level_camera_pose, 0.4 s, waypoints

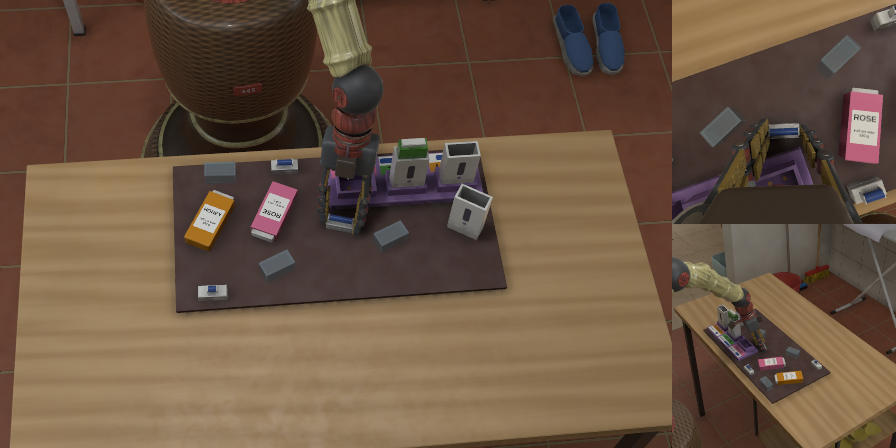R 70 1586 948, -5 96 -28, -98 0 20, 49. Camera 2442, 3 86 51, 100 -4 0
R518896487495596472402500520049

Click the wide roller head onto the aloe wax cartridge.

R520859488499596471400500505037
